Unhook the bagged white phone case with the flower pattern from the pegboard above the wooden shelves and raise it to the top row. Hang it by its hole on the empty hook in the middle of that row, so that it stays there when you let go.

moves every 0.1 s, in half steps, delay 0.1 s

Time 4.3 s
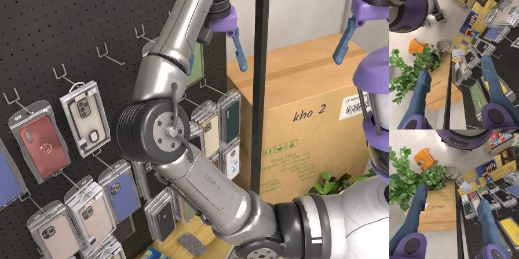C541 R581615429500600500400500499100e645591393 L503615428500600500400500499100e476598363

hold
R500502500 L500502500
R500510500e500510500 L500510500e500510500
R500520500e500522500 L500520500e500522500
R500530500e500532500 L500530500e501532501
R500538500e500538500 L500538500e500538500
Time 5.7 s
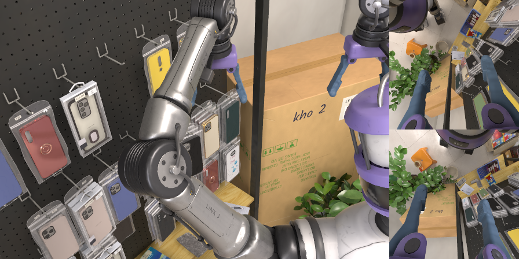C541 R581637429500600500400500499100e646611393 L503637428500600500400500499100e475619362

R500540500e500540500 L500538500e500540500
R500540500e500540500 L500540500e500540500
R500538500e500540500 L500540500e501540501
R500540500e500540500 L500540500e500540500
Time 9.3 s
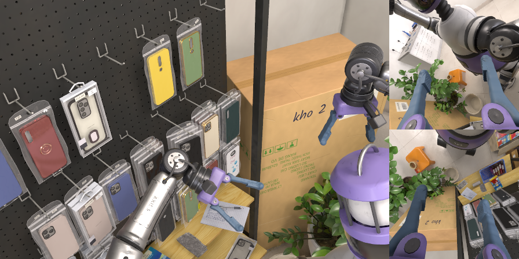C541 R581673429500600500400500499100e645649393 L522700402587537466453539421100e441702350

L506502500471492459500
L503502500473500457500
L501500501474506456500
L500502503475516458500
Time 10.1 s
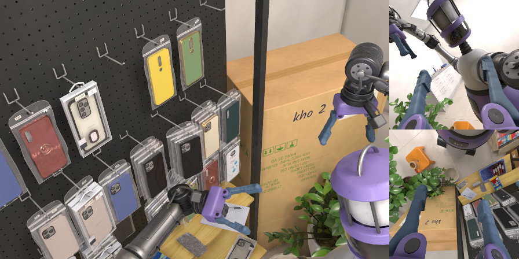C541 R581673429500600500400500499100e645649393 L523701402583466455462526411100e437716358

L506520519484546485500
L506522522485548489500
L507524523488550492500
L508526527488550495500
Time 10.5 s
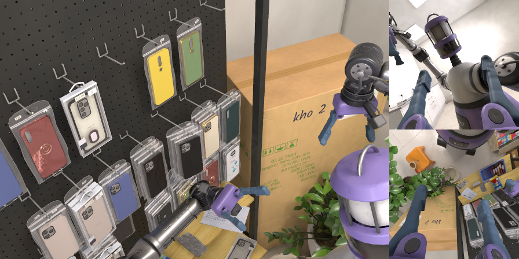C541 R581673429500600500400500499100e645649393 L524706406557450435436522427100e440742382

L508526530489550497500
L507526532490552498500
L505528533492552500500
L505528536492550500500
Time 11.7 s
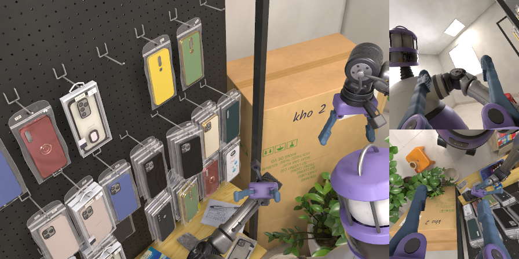C541 R581673429500600500400500499100e646649393 L527724430467437430406520526100e492785415

L499530550497552494500e612542472
L499532552499552493500e590526478
L498532555499552490500e575516481
L497532556499552487500e568512480
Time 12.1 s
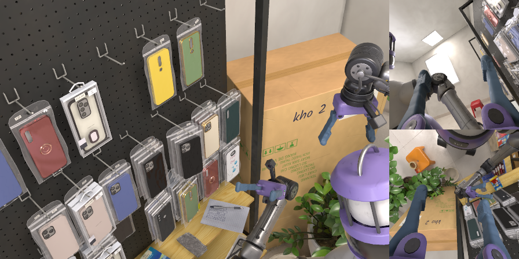C541 R581673429500600500400500499100e645649393 L527730441441439448423524559100e516795410

L498534558501552486500e552508483
L498534561501552486500e532502490
L497534562502552485500e514500495
L496536565502550482500e501498501
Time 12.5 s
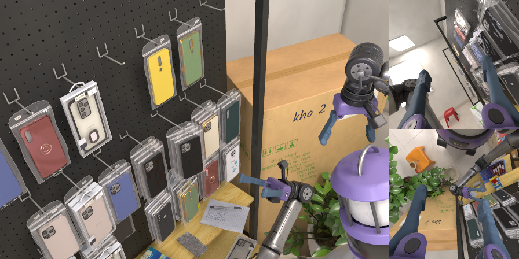C541 R581673429500600500400500499100e645649393 L527738454420446475454530583100e528797407

L496538568501550480500e499500501
L496540571500548479500
L495540572501548477500
L495542575501548475500
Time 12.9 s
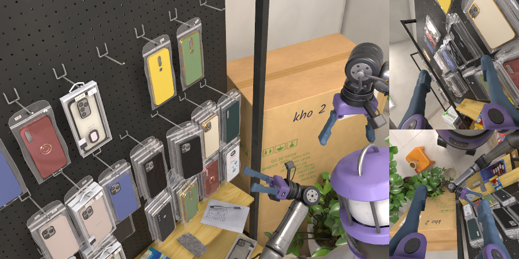C541 R581673429500600500400500499100e645649393 L526746469409459507493533594100e529797406

L494544578500546473500
L496546582502544472500
L495548585505544469500e491500502
L497552589506542468500e488498505
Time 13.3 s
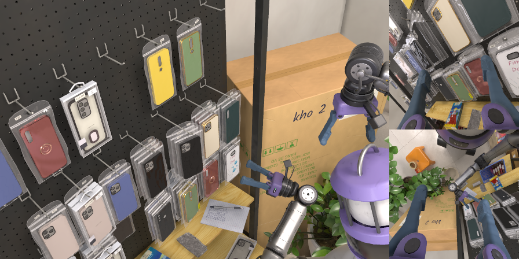C541 R581673429500600500400500499100e645649393 L525756486411477538531529591100e529797405

L497552589507540466500e490498507
L497546581507534469500e491496508
L498538569509526474500e492494510
L499528552508518479500e494494511
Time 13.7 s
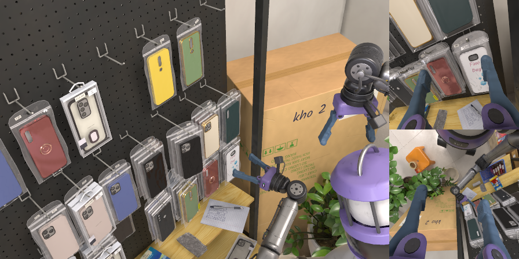C541 R581673429500600500400500499100e645649393 L524767505422495562561512578100e527797407

L499520535508512485500
L500510518
L500502506501502499500
hold
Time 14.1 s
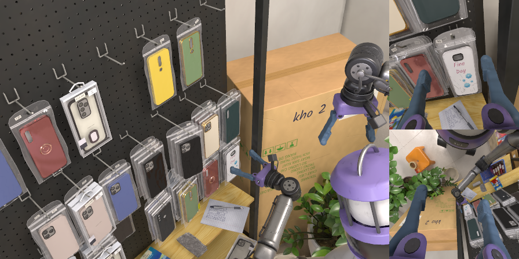C541 R581673429500600500400500499100e645649393 L524772514428500569569500572100e527795409

hold
L491496516
L484494533
L481494536499502499500
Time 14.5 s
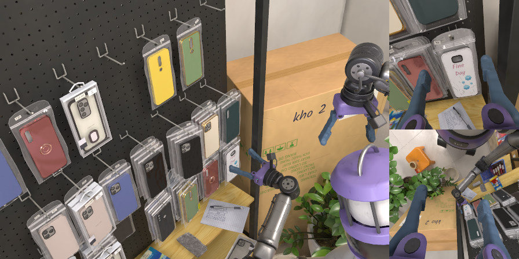C541 R581673429500600500400500499100e645649393 L523771516428500569569500572100e526795409

L480496531
L479496527
L479498522
L482500516
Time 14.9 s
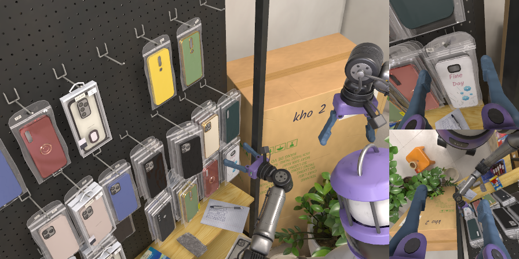C541 R581673429500600500400500499100e645649393 L519771523428501570570500572100e525792414

L487500512
L490500509
L493500507
hold
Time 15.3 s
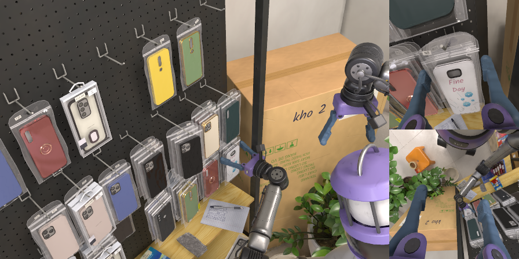C541 R581673429500600500400500499100e645649393 L516771525428501570570500572100e524791416

hold
L501500499500500500492
hold
hold
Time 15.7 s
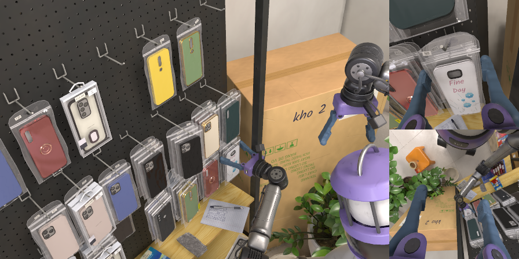C541 R581673429500600500400500499100e645649393 L516771525428501570570500572098e524790416

hold
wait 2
L504496496
L509494492
L512494489
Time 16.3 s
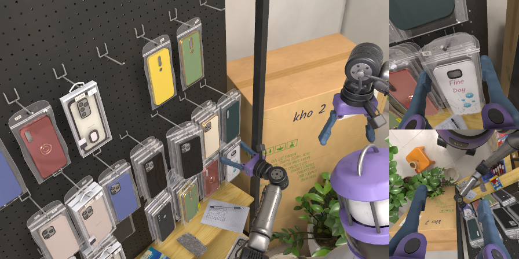C541 R581673429500600500400500499100e645649393 L516770525428501570570500572097e524791416

L511496488
L512494486e499502496
L513492488
L513490488
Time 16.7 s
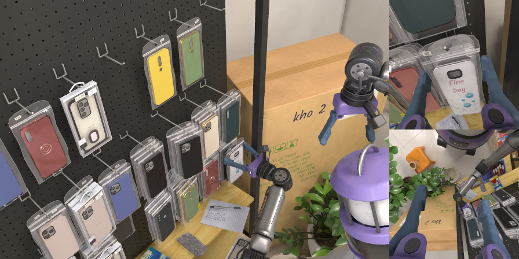C541 R581673429500600500400500499100e645649393 L519769522428501570570500572097e525791414

L515490487
L520488480
L523488471
L526480458
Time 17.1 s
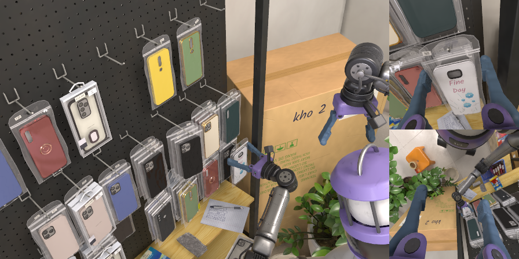C541 R581673429500600500400500499100e646649393 L523767518429501570570500571097e526792413

L524468443
L514448434e503516479
L495432432e497512484
L478420439e495504494
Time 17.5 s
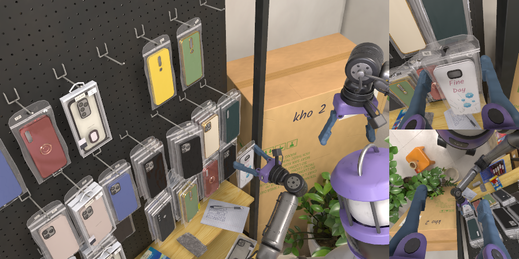C541 R581673429500600500400500499100e645649393 L527758505429501570570500571097e529796408

L466414447e493498504
L457412452501496501500e491492514
L454412455e493488519
L454412455e496484525
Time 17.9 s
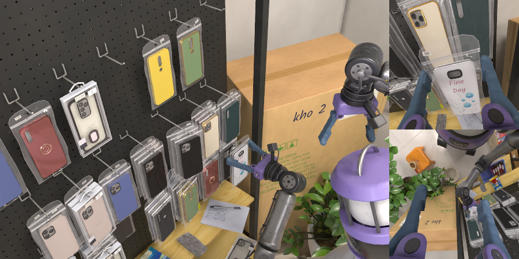C541 R581673429500600500400500499100e645649393 L519739494428501569569500572097e527796408

L456412454e495480531
L457414455e498472537
L457412455e499466544
L457412455e500458548
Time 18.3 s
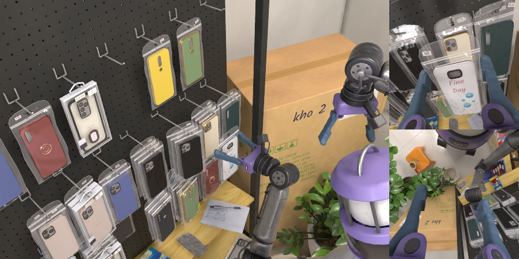C541 R581673429500600500400500499100e645649393 L509720484428501569569500572097e526791415

L457414455e500450551
L457414455e497442554
L457414455e496434555
L456412457e494424556
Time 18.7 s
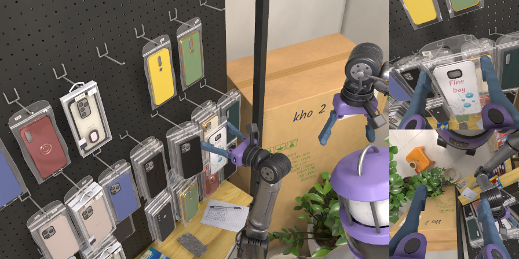C541 R581673429500600500400500499100e645649393 L500700474428501569569500572097e526780426

L457412455500498500500e500416554
L457414455e523412547
L457414455e522404542
L457412455e503398540
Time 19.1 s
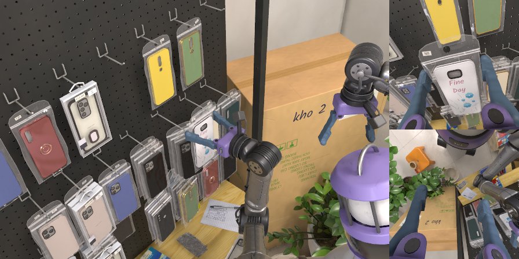C541 R581673429500600500400500499100e646649393 L490681464428501569569500572097e528762438

L456414454e511392530
L456414457e507394523
L455414459
Re501500499 L445416466e485394508
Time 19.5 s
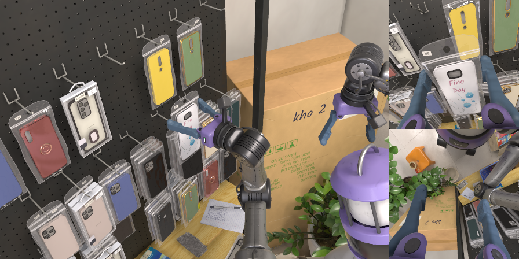C541 R581673429500600500400500499100e645649393 L480662454427501569569500573097e530738445

L438418475e492398500
L434422489500498503500e479412495
L428430500e459430494
L430448512
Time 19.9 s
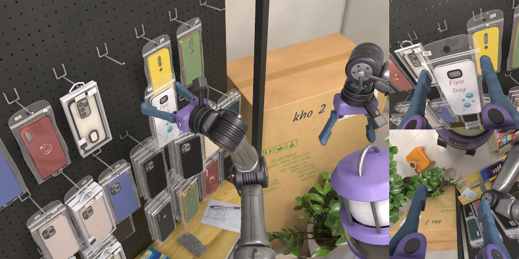C541 R581673429500600500400500499100e645649393 L466644450427501568568501573097e526716445

L442464520
L461476519
L472486514
L485494508
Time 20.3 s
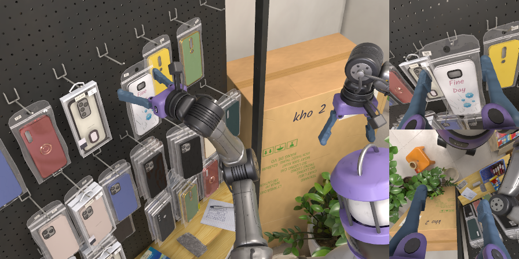C541 R581673429500600500400500499100e646649393 L454636453427501568568501573097e518708444

hold
hold
hold
hold
L489506518
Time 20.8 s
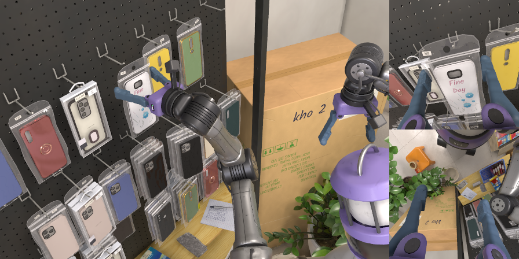C541 R581673429500600500400500499100e645649393 L453636454427500568568501573097e517707444

L478510536
L474508537
L477504529
L482502519
